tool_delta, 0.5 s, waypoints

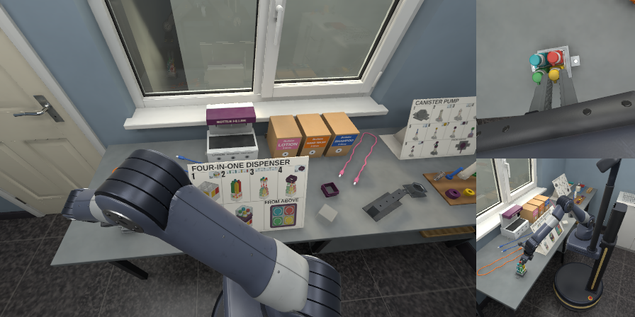R -406 653 307, -10 94 32, 97 2 22, 14. Base. Head -6 49. Camera 774, 0 75 66, 100 0 0

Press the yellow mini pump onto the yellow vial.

R496501511499500501486 B500500500 E500500
